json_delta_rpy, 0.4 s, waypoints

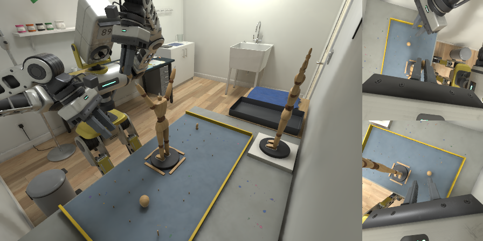R 458 -245 343, 41 29 -87, 57 -82 -1, 25. L 417 -119 476, -1 -41 -91, -100 1 0, 9. Base. Camera 867 -454 643, -49 68 -55, 82 58 -2

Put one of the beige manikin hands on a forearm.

{"left": {"position": {"x": 9.8, "y": -2.8, "z": -1.8}, "rotation": {"roll": 0.0, "pitch": -0.1, "yaw": 0.0}, "grip": 0.00}, "base": {"forward": 0.2, "left": 0.0, "turn_left": 0.0}}
